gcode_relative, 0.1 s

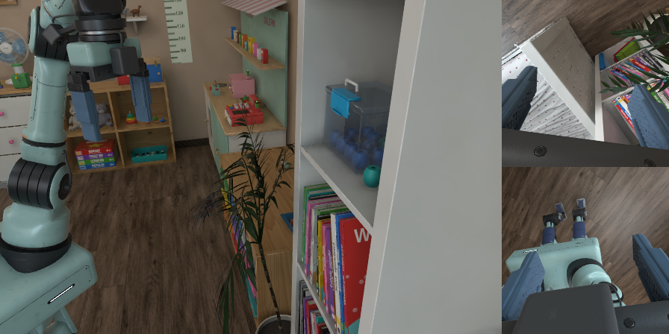R 286 -173 166, 0 0 -100, 0 -100 0, 94. L 309 165 162, 3 -5 -100, -4 100 -5, 94. Camera 784 -187 359, -49 74 -45, 84 54 -3

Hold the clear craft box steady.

T2 G91 G1 X10.1 Y-6.3 Z-3.2 A-2.6 B-1.3 C2.6 S94.0
